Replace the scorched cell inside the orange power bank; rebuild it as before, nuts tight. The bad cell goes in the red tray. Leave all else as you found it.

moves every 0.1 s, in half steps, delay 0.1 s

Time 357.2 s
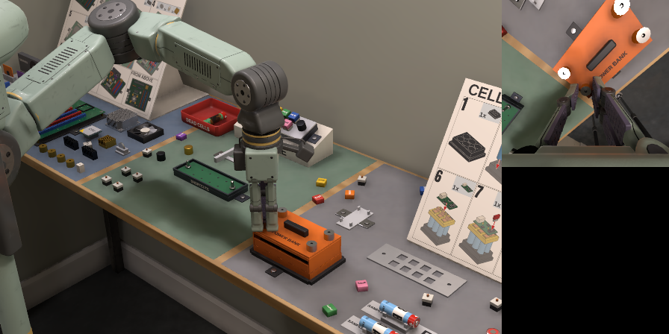C529 R496697555500600500517500402024e433631619

R500500500500382500500e500502500
R500500500500382500500
R500500500500382500500e502504501
R501500498500382500500e504508501
R501502498500382500500
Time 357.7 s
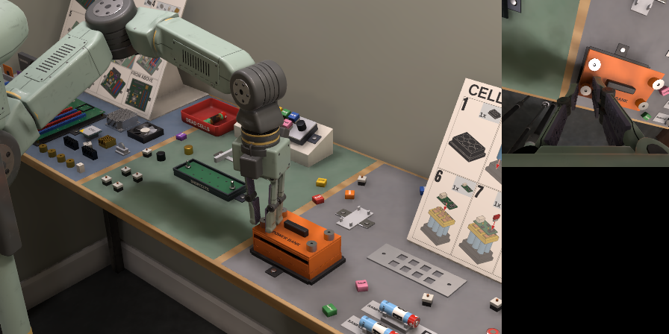C529 R496696555500600500596500472024e432631619

R500500500500390500484
R498498499500428500500
R500500500500480500500
R500500500500544500500
R500500500500594500500
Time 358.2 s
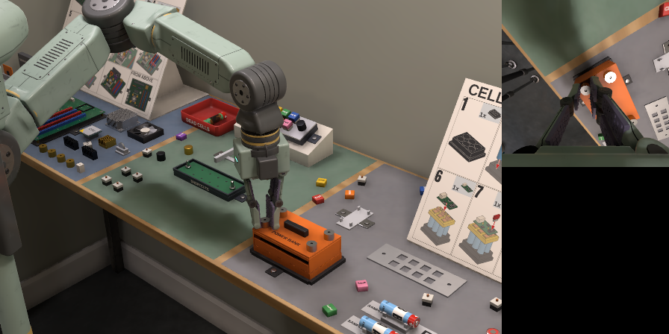C529 R496696555500600500599500511016e432627618

R500500500500616500500e508540512
R502500501500620500500
R502500501500618500500
R502500501500620500500
R502500501500618500500
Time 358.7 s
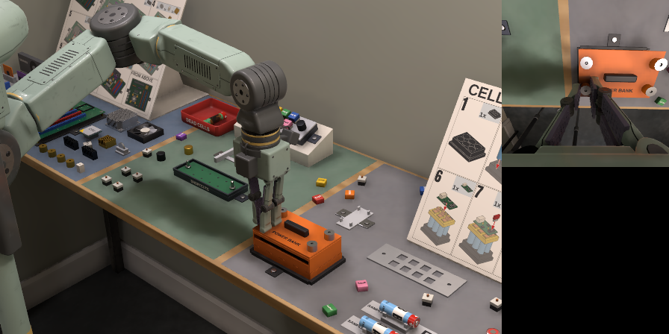C529 R496696555500600500555500417016e434636620

R500500500500622500500
R500500500500620500500
R500500500500618500500
R500500500500620500500e506530502
R500500500500622500500
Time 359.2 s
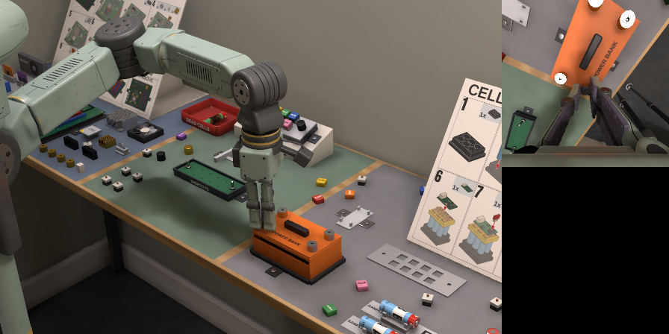C529 R497696555500600500448500414016e435643621

R500500500500620500500
R500500500500618500500
R500500500500618500500
R501500498500618500500
R501500498500616500500
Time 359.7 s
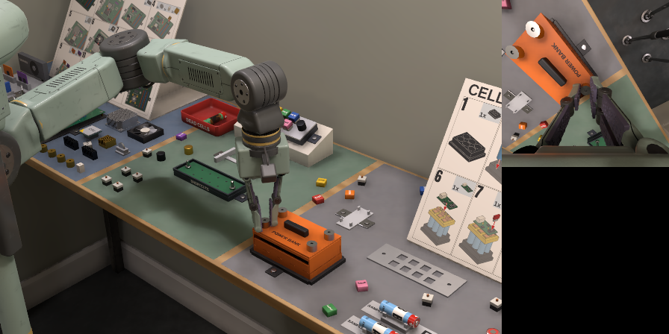C529 R497697555500600500400500509016e436648621

R500500500500620500500
R500500500500622500500e497492501
R498500499500622500500
R498500499500622500500
R500500500500616500500
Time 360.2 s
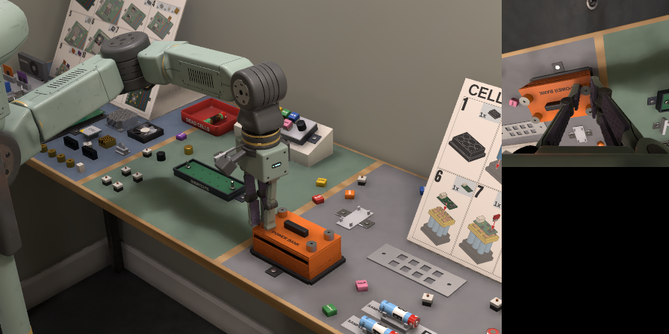C529 R497697555500600500466500594016e436649621

R500500500500600500500
R500500500500582500500
R502500501500566500500
R500500500500548500500
R500500500501528498500
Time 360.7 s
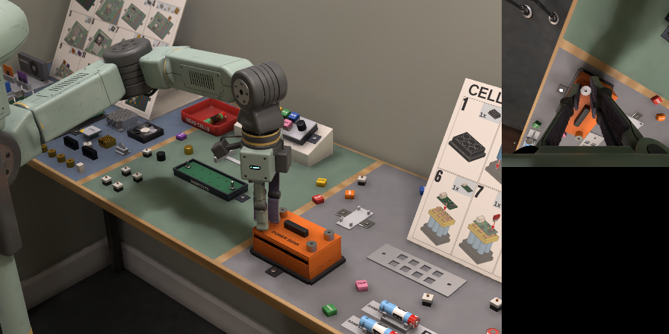C529 R496697555500600500536500593016e437652621

hold
hold
R500500500500520500500
R500500500500536500500
R500500500500526500500
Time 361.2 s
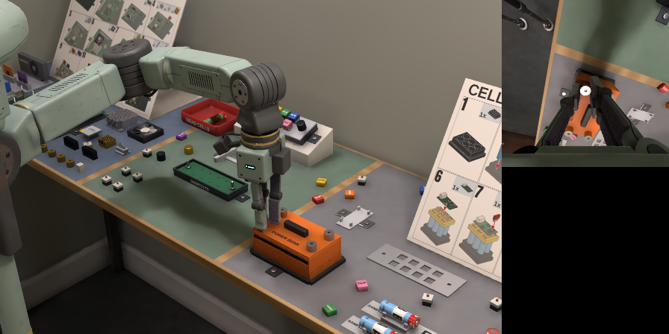C529 R496697555500600500552500586016e437652621

hold
hold
R500500500500502500512
hold
hold
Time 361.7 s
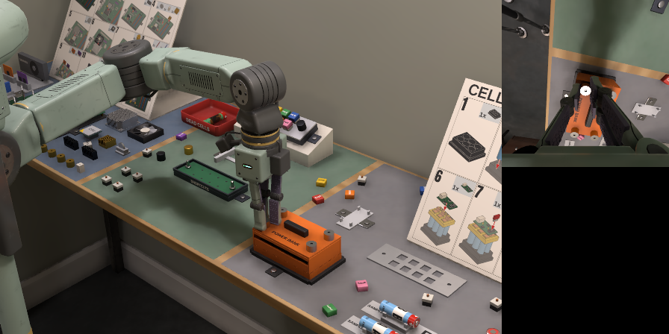C529 R496697555500600500555500583021e437652621

hold
R500496500
R500480500
R500462500500500500540e500466496
R498452495500500500540e500460494
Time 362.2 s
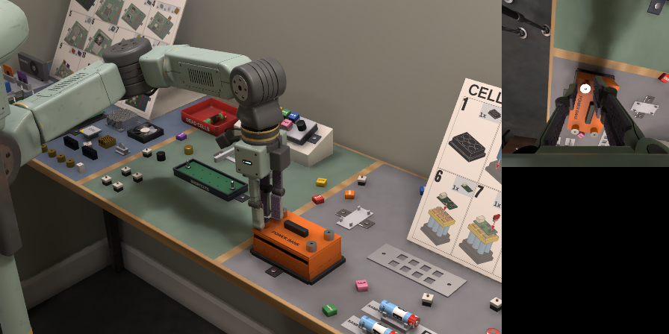C529 R496692555500600500556500583028e437649620

R496446490500500500540e504462489
R491440484500500500536e503454486
R489434478e498432482
R489438478e498438482
R490446481
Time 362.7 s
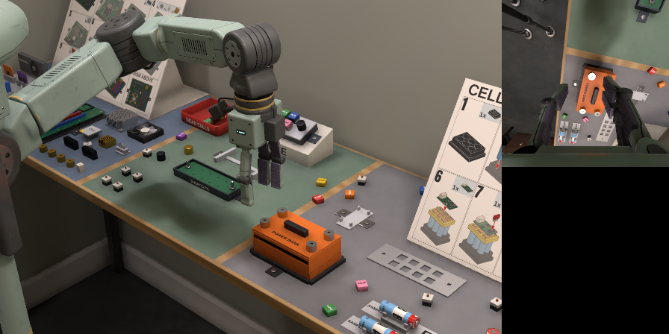C529 R494676550501600500556500583068e436635617

R494462487
R496474490
R498488495
hold
hold
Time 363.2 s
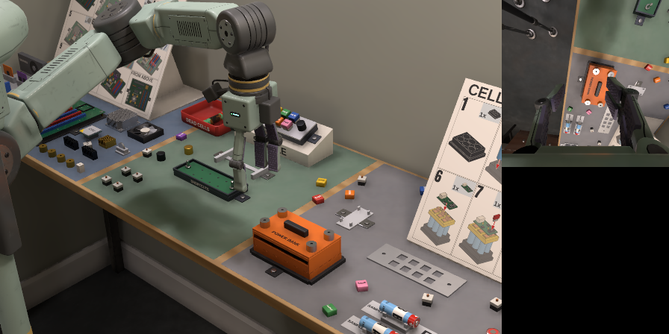C529 R493670548501600500555500583070e437631615

hold
hold
hold
hold
hold
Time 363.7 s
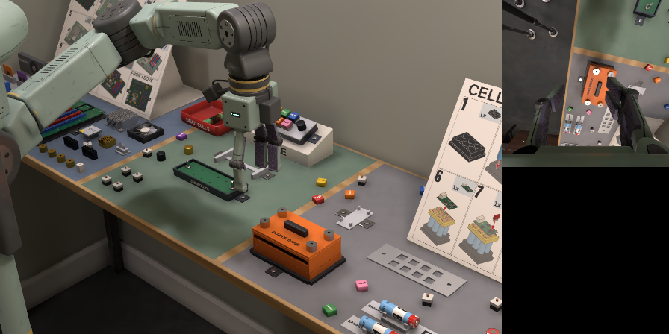C529 R493670548500600500555500583070e437631615

hold
hold
hold
hold
hold
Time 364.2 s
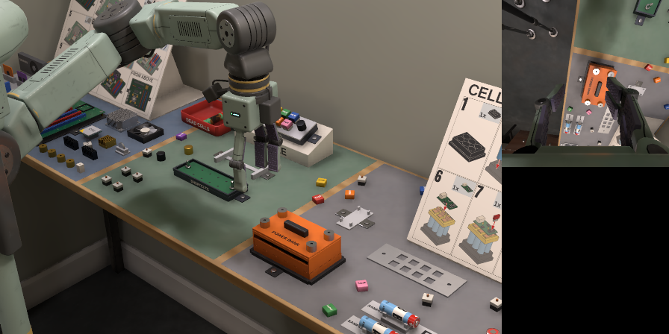C529 R493670548500600500555500583070e437631615

done
